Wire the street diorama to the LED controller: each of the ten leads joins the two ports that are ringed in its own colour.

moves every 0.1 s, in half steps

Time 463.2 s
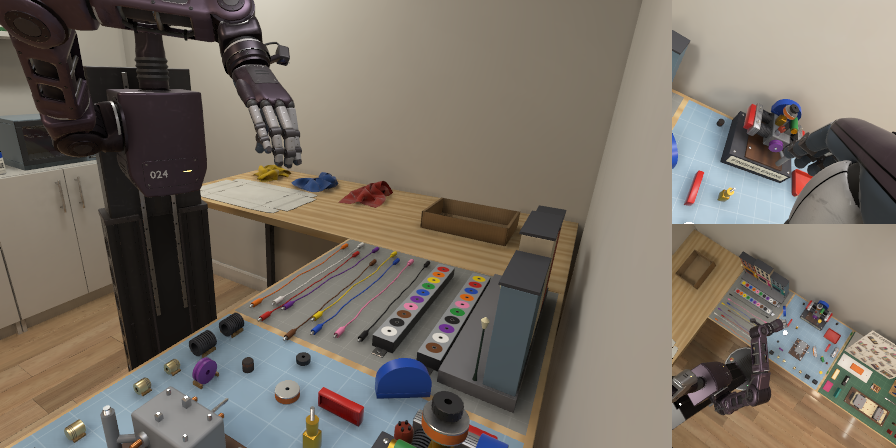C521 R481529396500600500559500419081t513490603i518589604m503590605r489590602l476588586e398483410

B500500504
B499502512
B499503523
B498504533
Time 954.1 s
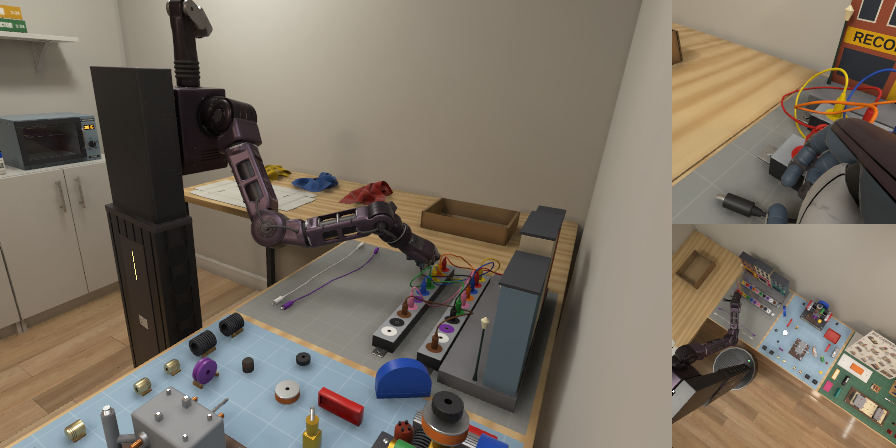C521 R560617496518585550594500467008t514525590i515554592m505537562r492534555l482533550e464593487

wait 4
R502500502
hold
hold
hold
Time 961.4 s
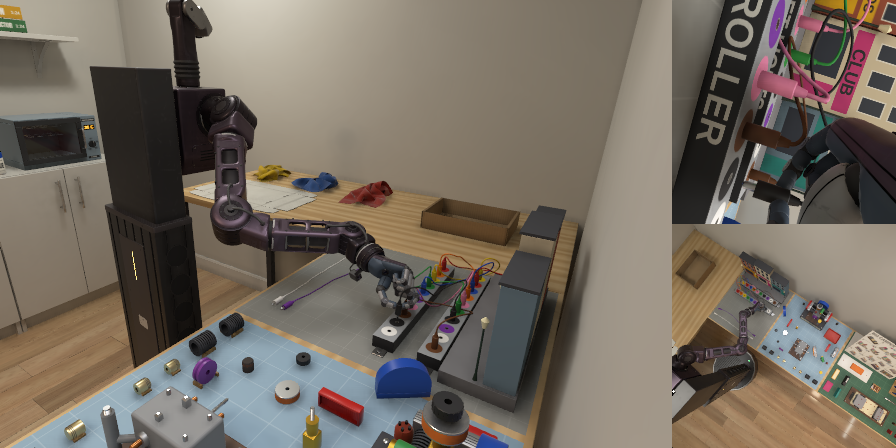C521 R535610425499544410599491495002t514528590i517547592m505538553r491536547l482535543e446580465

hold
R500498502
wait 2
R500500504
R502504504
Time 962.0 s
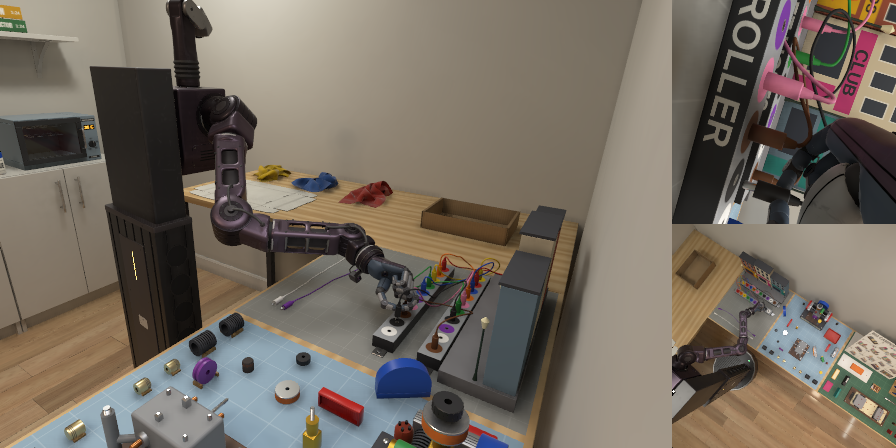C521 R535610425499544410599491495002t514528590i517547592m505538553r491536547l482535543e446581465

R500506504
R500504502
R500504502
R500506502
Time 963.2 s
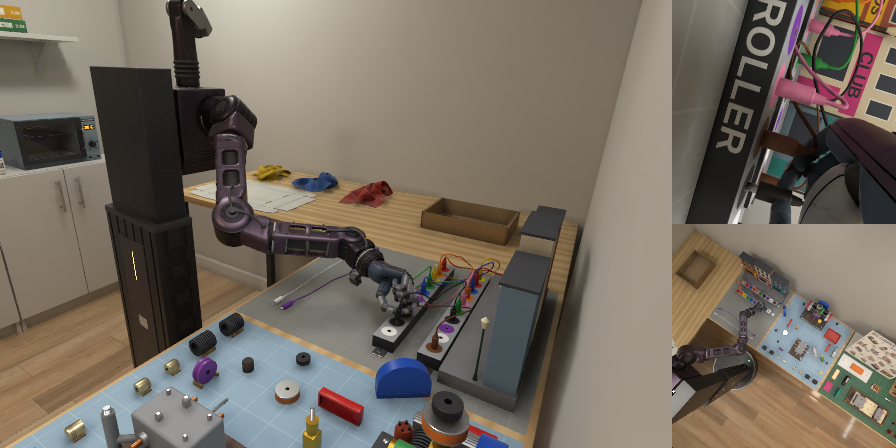C521 R535613426499544410599491495001t513529590i516547591m505538553r491536547l482535543e446582466

R494512504
R496516502
R496518502
R494518502
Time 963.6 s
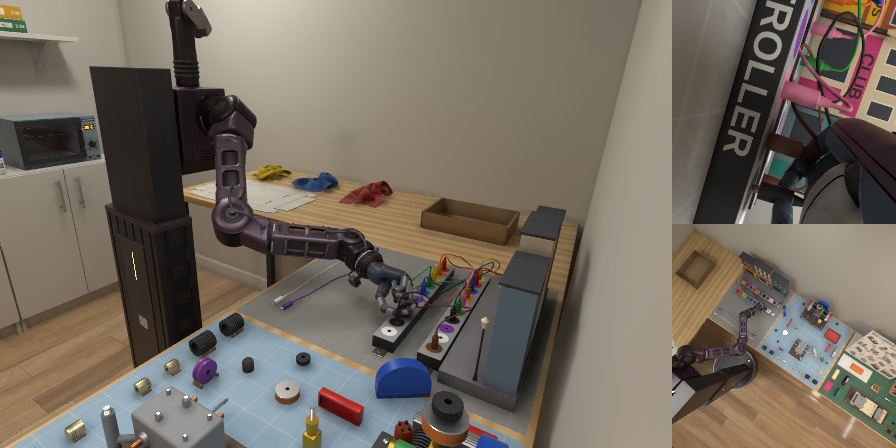C521 R535614426500544410599490495000t512530590i515547591m505538553r491536547l482535543e446582466

R492518500500502502500
hold
R496516498
hold
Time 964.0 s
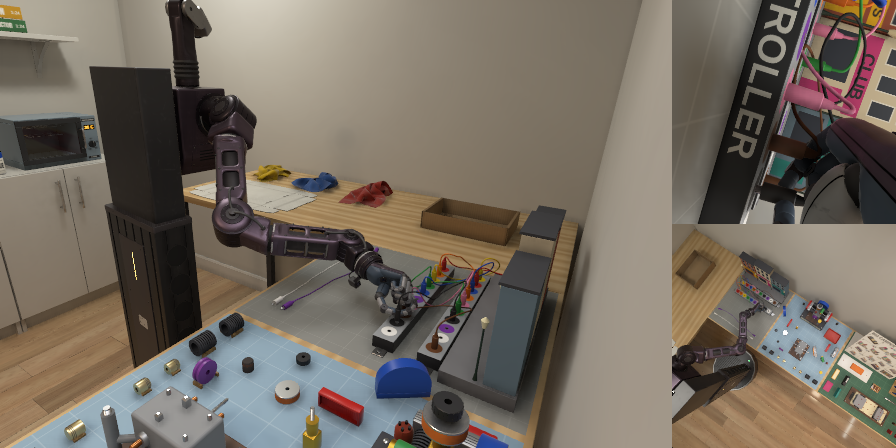C521 R535614426499544410599490495000t511530589i515548592m505538553r491536547l482535543e446583467

R496514498
hold
hold
R496516496
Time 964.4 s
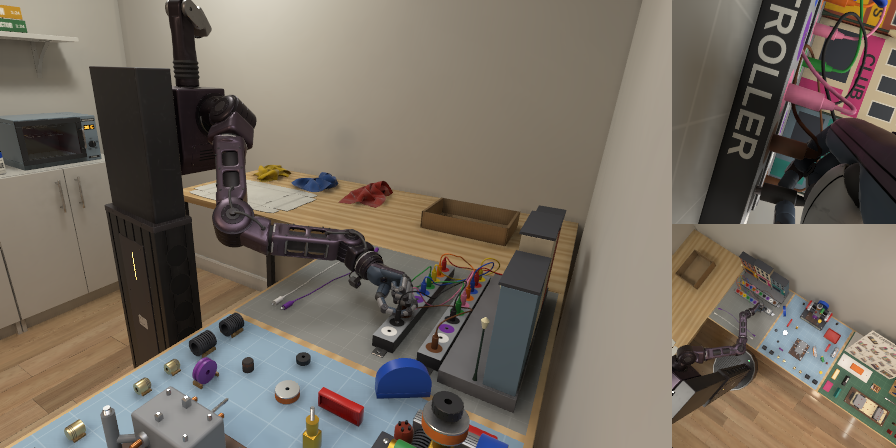C521 R535614426499544410599490495000t511530589i515548592m505538553r491536547l482535543e446583467

R498518494
R494518494
R488518496
R492520498
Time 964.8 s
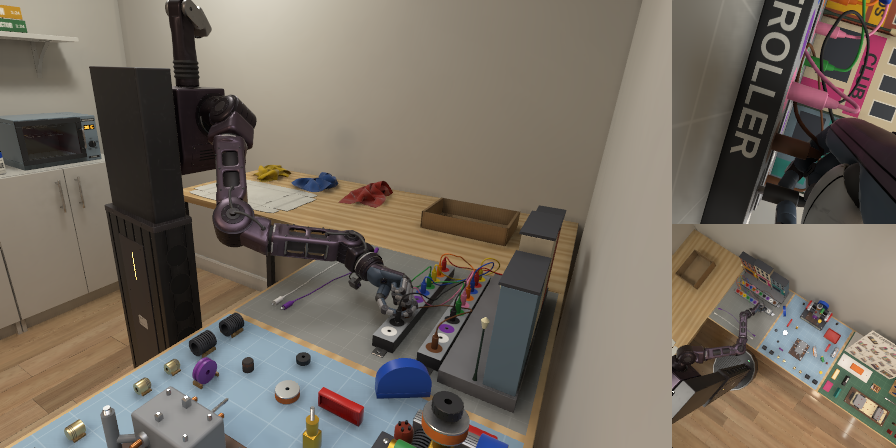C521 R535615426500544410599490495000t510530589i515548591m505538553r491536547l482535543e446583467

R498520498
R496520498
R492518498
hold
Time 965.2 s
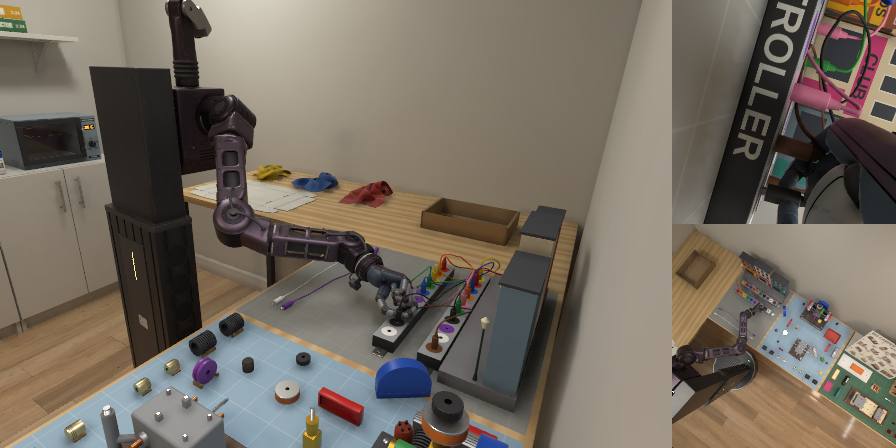C521 R535615426500544410599490495000t509531589i515548592m505538553r491536547l482535543e447583467

hold
R492518498
R492520498
R488522498
R484524497
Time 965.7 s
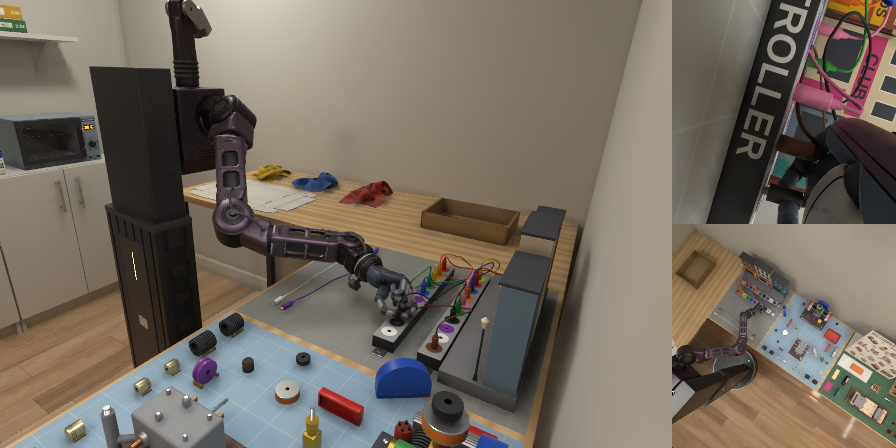C521 R535616426500544410599490495000t509531589i515548592m505538553r491536547l482535543e446583467

R490524498
R496518498
R494518498
R492518498
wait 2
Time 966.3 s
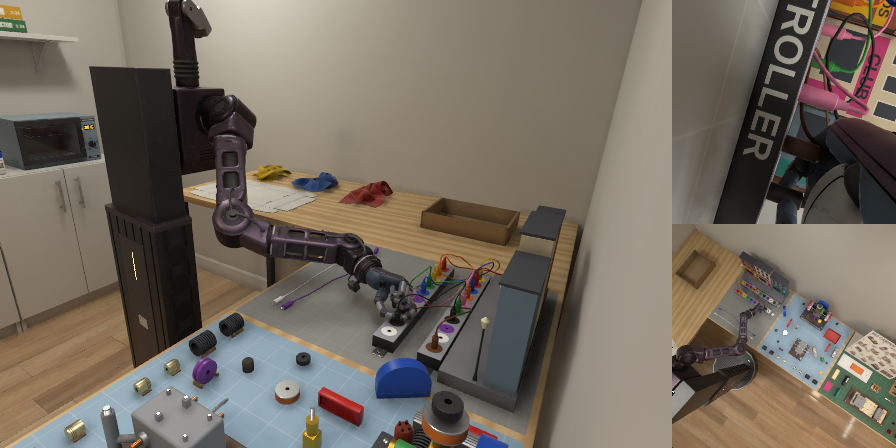C521 R535616426500544410599490495000t510531589i515548592m505538553r491536547l482535543e446584468

R496510500t507514492i504483489m500500501
R498502500t506507497i502491495m500500503r500500501l501499503
R498500500504500502500t505498501i500502499m500498507r500498505l501498506
R498500502512498502500t504495501i499506500m500500506l500499504
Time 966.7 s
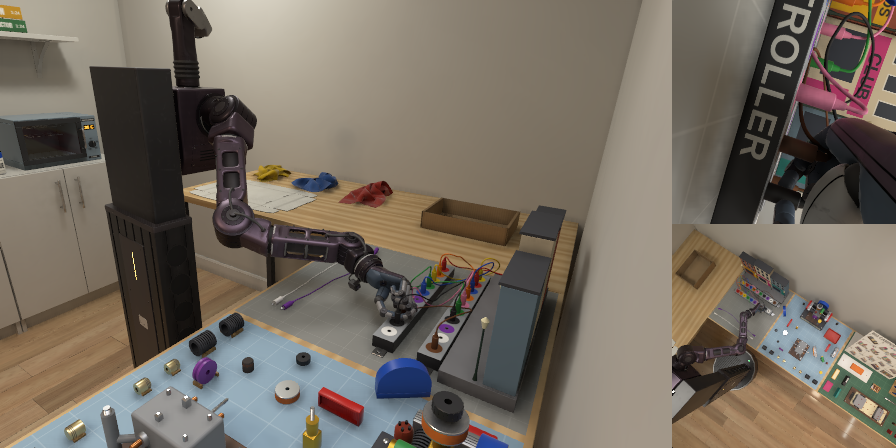C521 R535616426499545411599491494001t512530589i516549591m505537556r491535549l482534546e446583467

R498496502522498503500t503495501i499506500m500500505r500499503
R498490500530496501500t502495501i499505500m500500502r500500502l500500501
R498486502536496501500t500498501m500500502
R498486502538496501500i500501500m500500502r500500502l500500501e499458470
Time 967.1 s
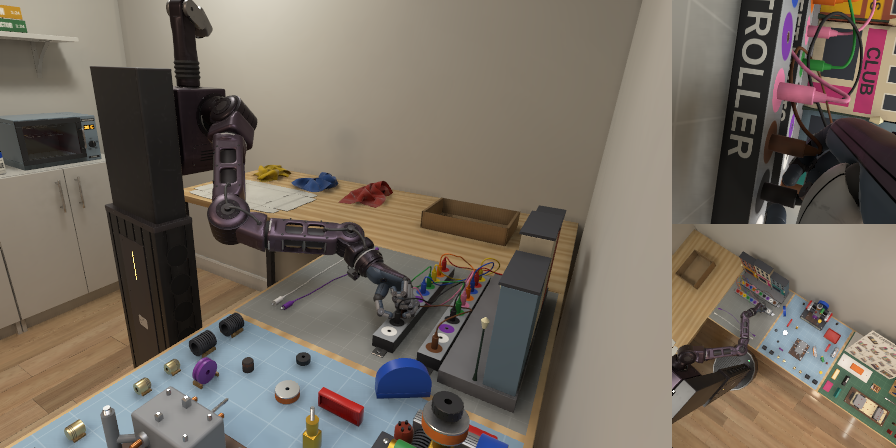C521 R535615426500563422600493495010t515524590i514555591m505537560r492534553l482533548e445578463

R500488502538498501500t499501500i500499500m500500502r500500503l500500501e501464474
R500490502538498503500i500498500r500500503l500500501e502482488
R500488502538498503500m500500501r500500503e504490494
R500488500538498501500m500500501e506494498
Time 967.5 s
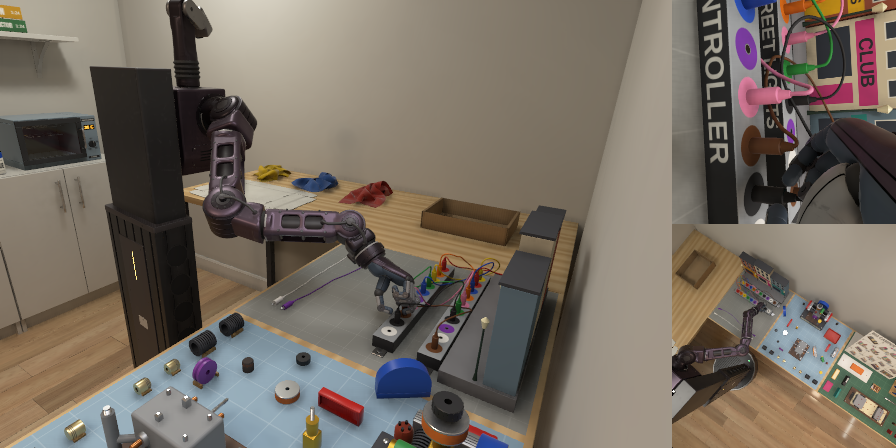C521 R534614427500582443600496495008t514525591i515554591m505536562r492534556l482533549e445573459

R498490500540498501500r500500501e510490494
R498490500540498501500r500500499e514492498
R500490500538498503500e520498503
R500492502536498503500
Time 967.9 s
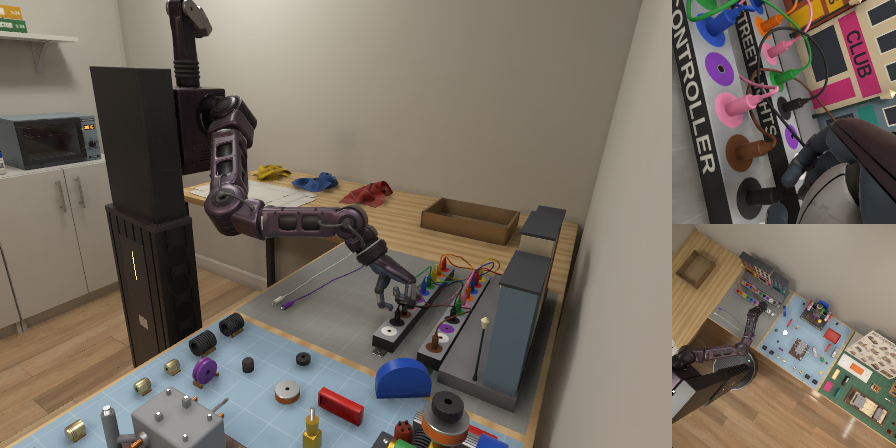C521 R534612427500595468600499496008t514525590i515554591m505536562r492534556l482533549e447572459

R500494502528498501500m500501501
R500496502518500501500
hold
R500498504502500500500
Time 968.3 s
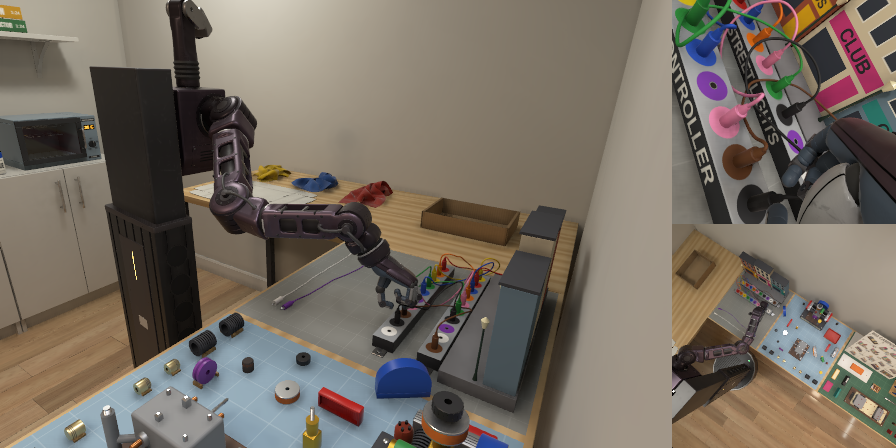C521 R535612427499598482600500496008t514525590i515554591m505537563r492534556l482533549e450571459

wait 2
Rt500499500
Rm500500499
R500498502
R500494500
R498486496
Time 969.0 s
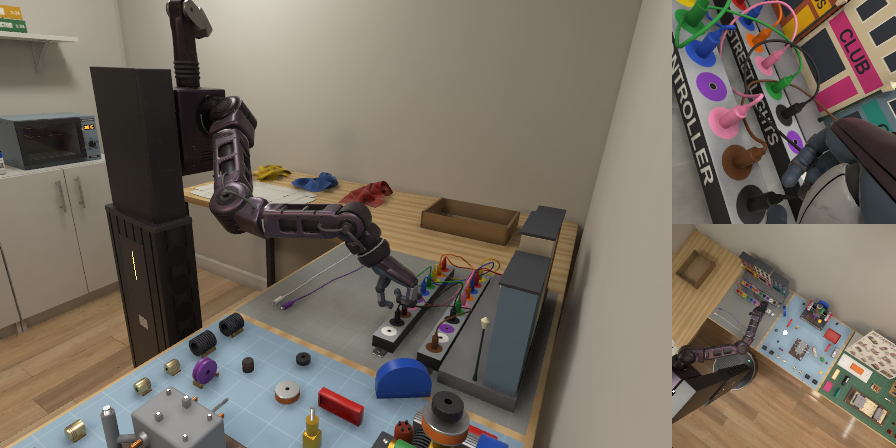C521 R535611427499598483600500496009t514524591i515554591m505537562r492534556l482533549e450571458

R496474492
R492460490e502490496
R474448493e488500498
R458444501e468500495
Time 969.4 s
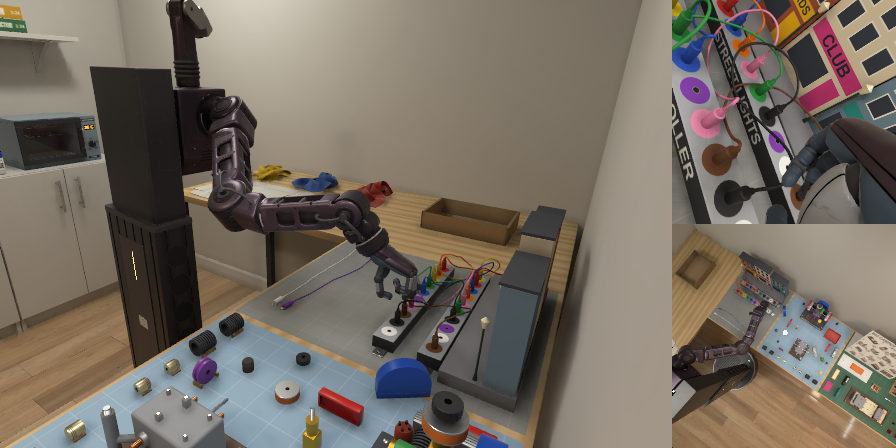C521 R532604425499599483600500497009t514524591i515554591m505537562r492534556l482533549e448569458

R458452503
R472468503
R486484504
hold
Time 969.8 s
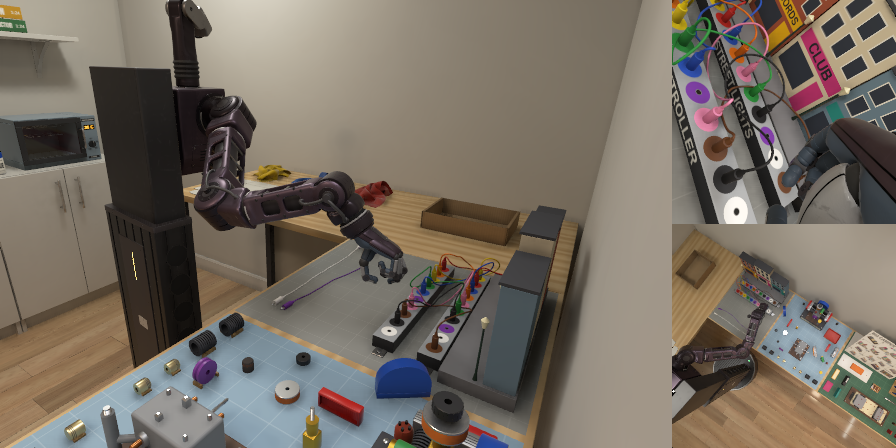C521 R526596425500598483600500496009t514524591i515554591m505537562r492534556l482533549e443568456

hold
hold
R502500506
R503510518502504500500
R511526542508508500500
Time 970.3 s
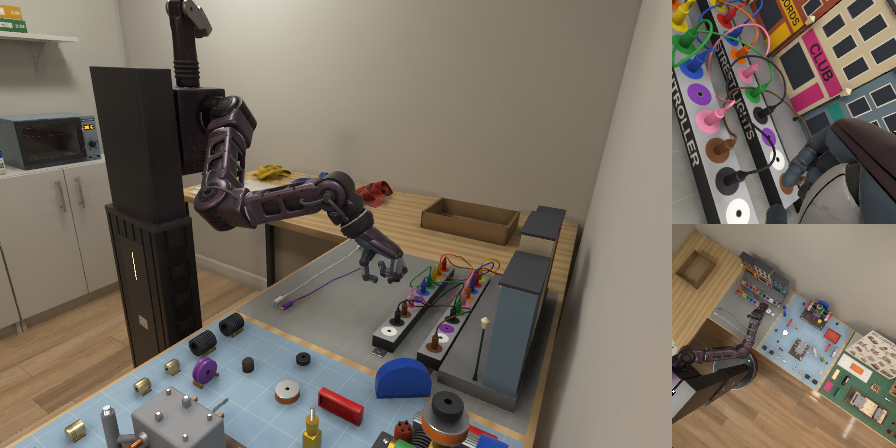C521 R526597427499599483600500495009t514524591i515554591m505537562r492534556l482533549e443569457

R516546573512512498500e500526514
R521558605518516497500e495534520
R524566635524518495500e497544528
R525566665532516491500e499550536
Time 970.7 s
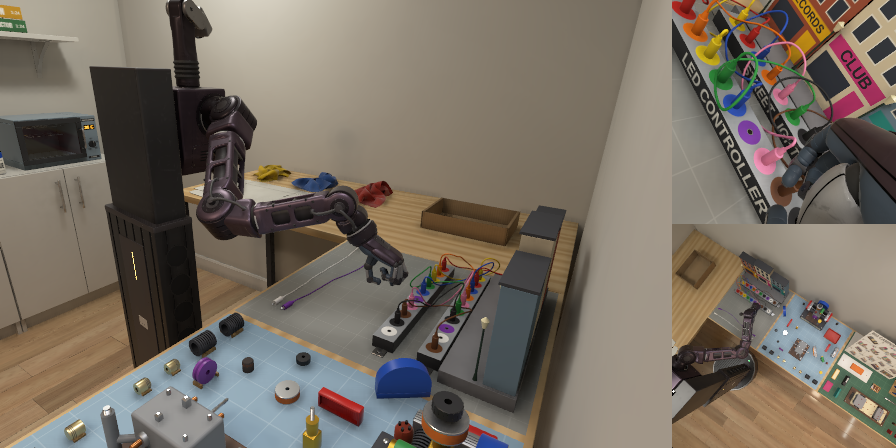C521 R530609447500600496599499484009t514524591i515554591m505537562r492534556l482533549e442576461

R520560691538516489500e497552542
R511546708544514487500e499552544
R502528706548512488500e499548544
R492510694548510490500e499542542
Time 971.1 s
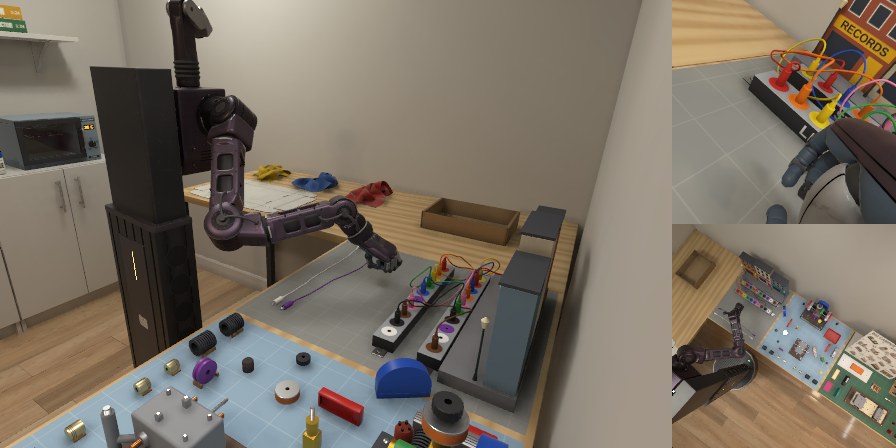C521 R534619490510596525596497473009t514524591i515554591m505537562r492534556l482533549e441587470

R487494666544506491500e501534538
R486488630536504493500e499526530
R487490580524502497500e499514518
R493494536512500498500e500504506
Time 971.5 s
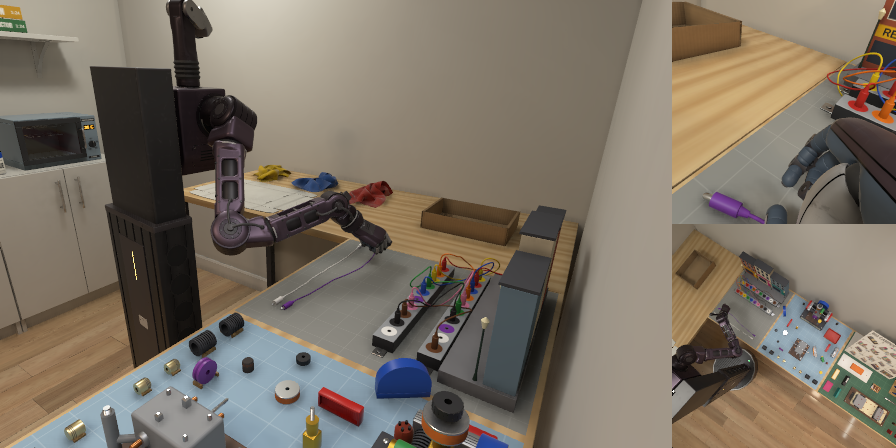C521 R532617518516586548595500469009t514524591i515554591m505537562r492534556l482533549e441593477

hold
R500500502
hold
hold
hold
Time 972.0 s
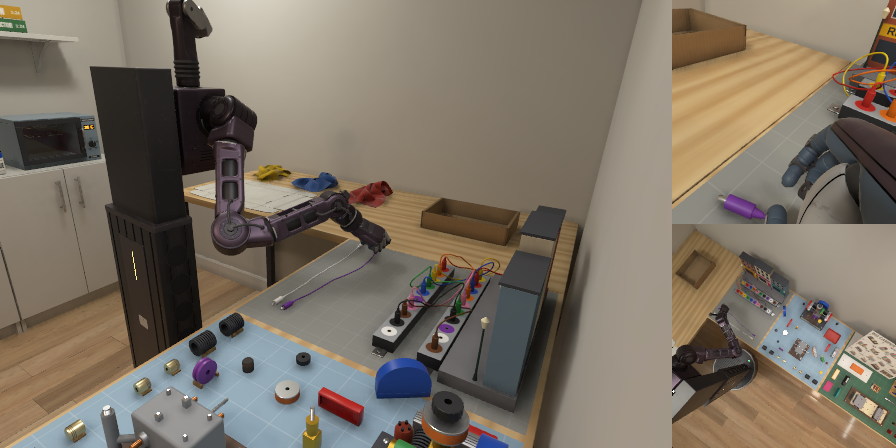C521 R532617519516585550595500470009t514524591i515554591m505537562r492534556l482533549e441593477

R500504508
R503512516
R507520526
R507526530
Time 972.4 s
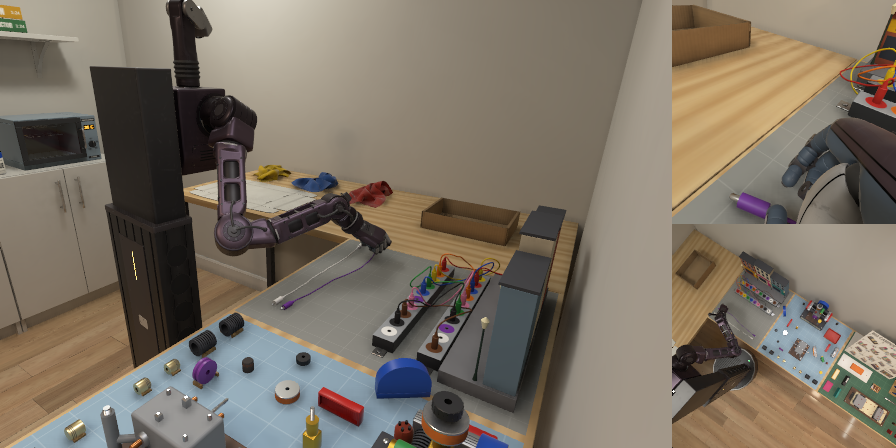C521 R533620523516585550595500470009t514524591i515554591m505537562r492534556l482533549e442595479

R505530524
R502528514
R500520506
R500512504
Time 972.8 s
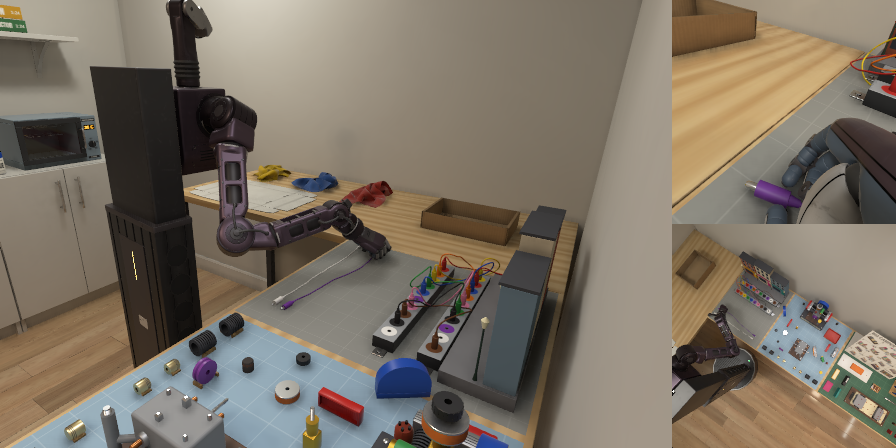C521 R533625526516585550595500470009t514524591i515554591m505537562r492534556l482533549e442597483

hold
hold
hold
hold
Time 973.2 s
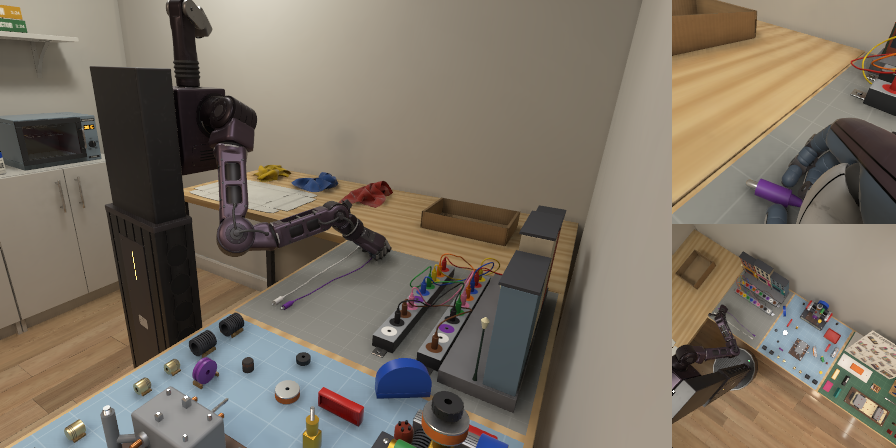C521 R533626526516585550595500470009t515524590i515554591m505537562r492534556l482533549e442597483

hold
hold
Rt500501500
hold
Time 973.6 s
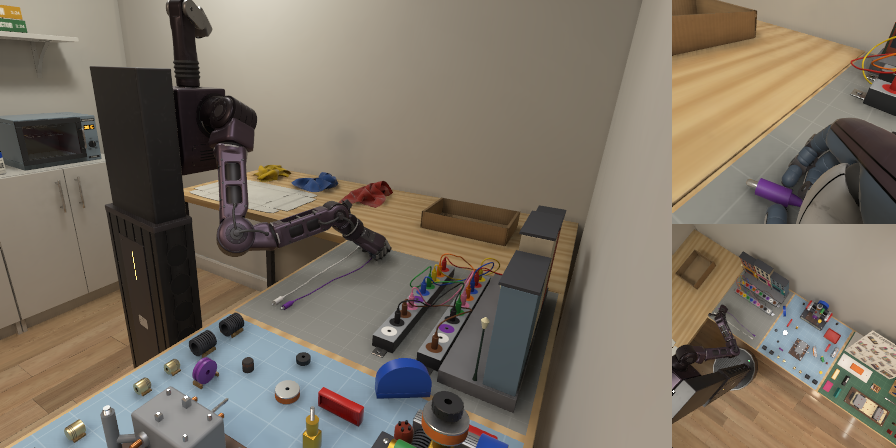C521 R533626526516585550595500470009t515524590i515554591m505537562r492534556l482533549e442597483

hold
Rt500505500i501495500
Rt500504500
hold
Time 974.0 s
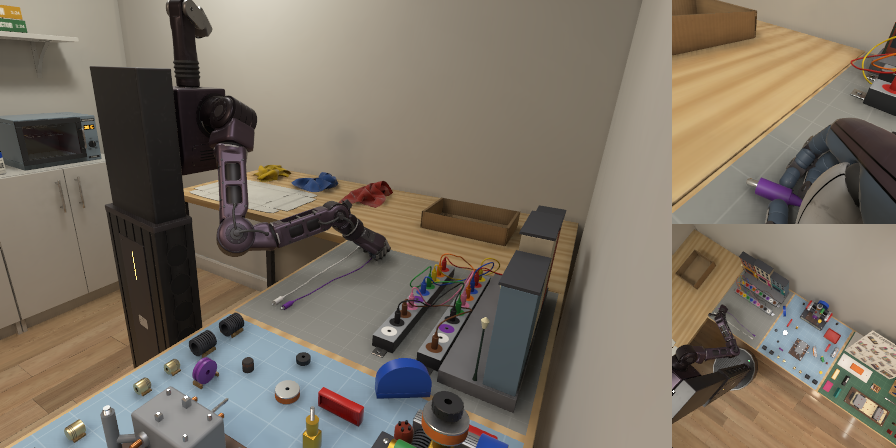C521 R533626525516585550595500470003t515528590i515550592m505537562r492534556l482533549e442597483

Rt500498500i500499500
Rt500501498i500497498r500500499
Rt500506497i501492496m500500497r500500497l501500498
Rt501510496i502490495
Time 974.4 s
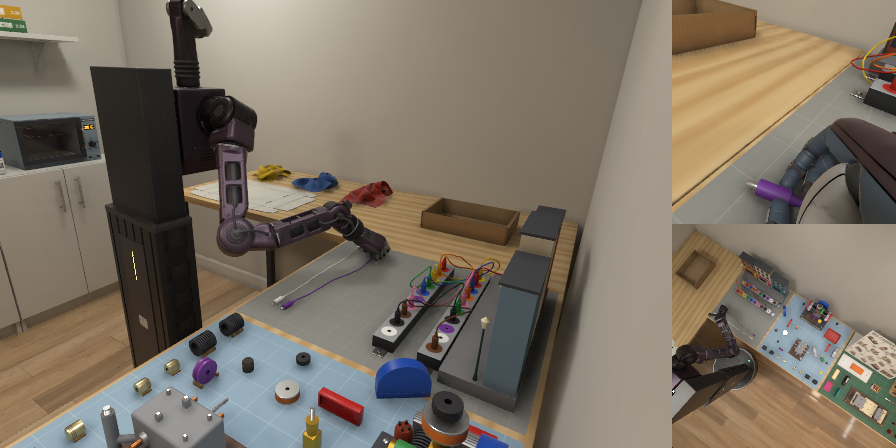C521 R533626525516585550595500470002t515528589i515548591m505537561r492534554l482533549e442597483

Rt500507498i501493497
Rt500503499i500497499m500500497r500500498l501500498
Rr500500498
R498498502m500500497r500500498l500500498
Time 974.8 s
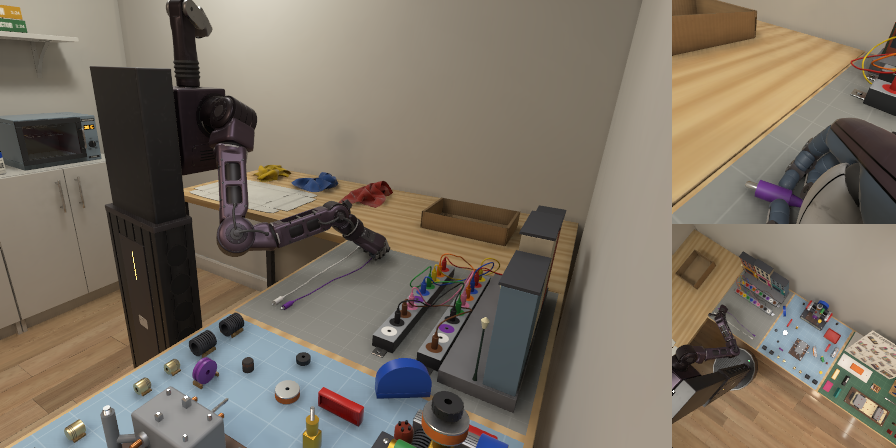C521 R533626526516585550595500470002t514528590i515548591m505537557r492534552l483533546e442597483

R498496502m500500497r500500498l500500498
R500492502
R500488502i501496498m500500498r500500498l500501499
R500482502
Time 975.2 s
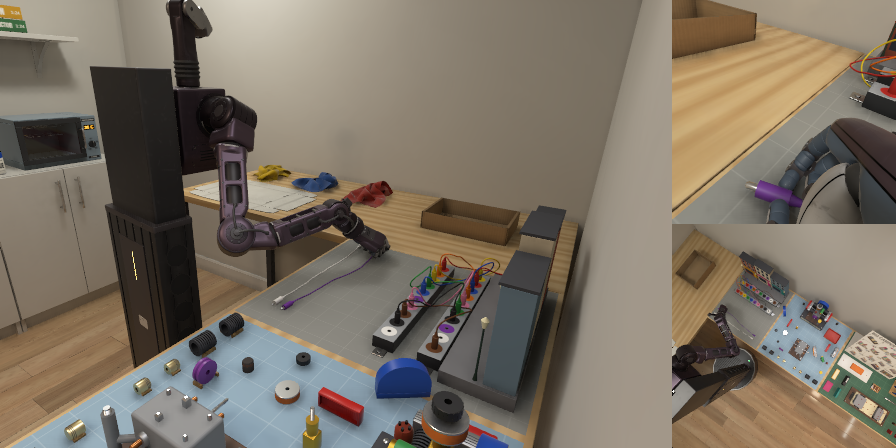C521 R533624526516585550595500470002t514528590i515548591m505537554r492534550l482534544e442597483

R500476502
R498478502
R498488502r500501499l500501499
hold
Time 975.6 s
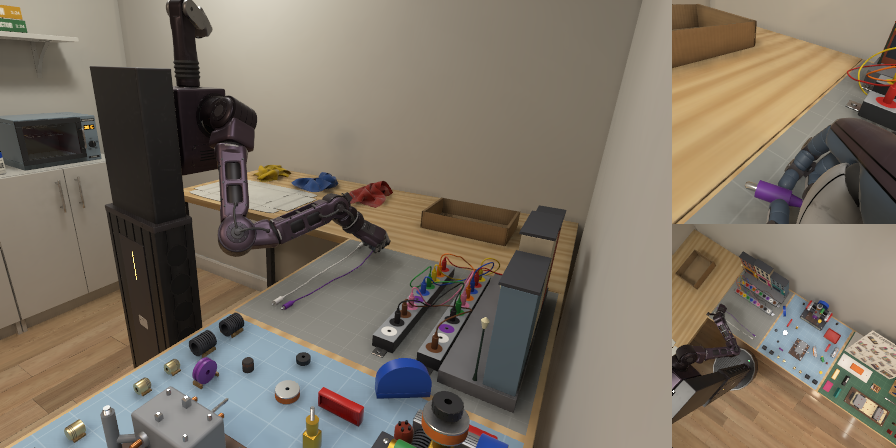C521 R533620526516585550595500470002t514528590i516548591m505537554r492534549l482534544e443597482

hold
R512492496496498500500t501505498i501495498r500501499
R528482491490496498500t501506497i501494497m500501499
R551470482482492495500t501507497i501493497
